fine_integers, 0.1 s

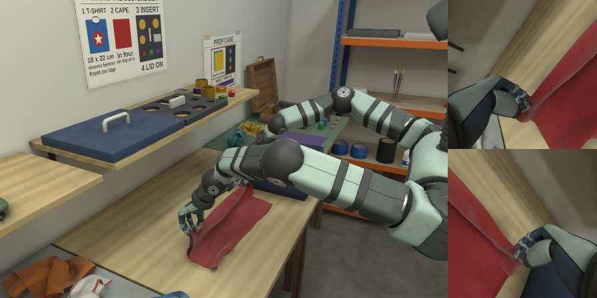R 644 -162 79, -11 0 -99, 99 1 -11, 0, tips 13 35 102, 18 47 105, 4 47 104, -11 43 102. L 645 160 79, -11 0 -99, -99 0 11, 0, tips 13 -36 103, 18 -46 105, 3 -48 105, -11 -43 103. Base. Camera 161 860 693, 45 -81 -39, -88 -48 0
64448,-16181,7941,-21490,-21710,1181,0,1335,3505,10249,1786,4684,10455,393,4703,10433,-1075,4335,10196,64496,16037,7873,21672,-21570,-1247,0,1284,-3601,10252,1822,-4579,10514,341,-4845,10469,-1105,-4263,10283,0,0,0

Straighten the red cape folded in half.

66052,-16227,5854,-21334,-21554,1475,0,1424,4511,9848,1720,3898,10157,401,4419,10316,-1076,4418,10198,66057,16064,5887,21461,-21365,-1612,0,1433,-4705,9794,1679,-3639,10113,364,-4449,10291,-1094,-4264,10259,-11,12,0
